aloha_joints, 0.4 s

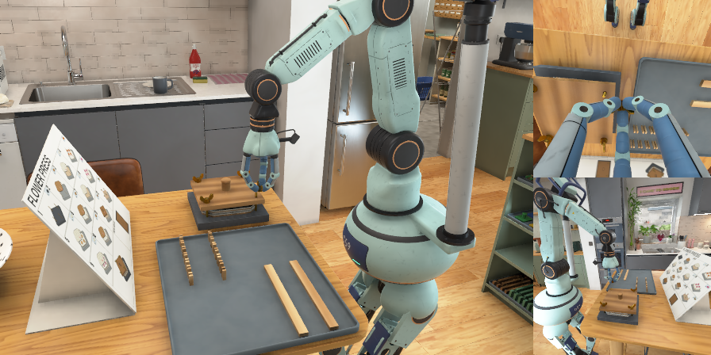R joints 0 0 122 1 52 -66, 354 2 1065, 0 1 -100, 41 91 1, 8, tips 0 -11 147, 8 5 146, -13 8 147. Torso joints 287. Base. Camera 654 996 1545, -28 -87 -40, -96 29 2
[-0.001, -0.005, 2.122, 0.011, 0.902, -1.155, 0.05, 0.000, -0.011, 0.147, 0.008, 0.005, 0.146, -0.013, 0.008, 0.147, 0.287, 0.000, 0.000, 0.000]

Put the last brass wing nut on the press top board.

[0.070, 0.006, 2.109, 0.008, 0.906, -1.459, 0.00, 0.000, -0.004, 0.144, 0.002, 0.002, 0.143, -0.004, 0.002, 0.143, 0.287, 0.000, 0.000, 0.000]
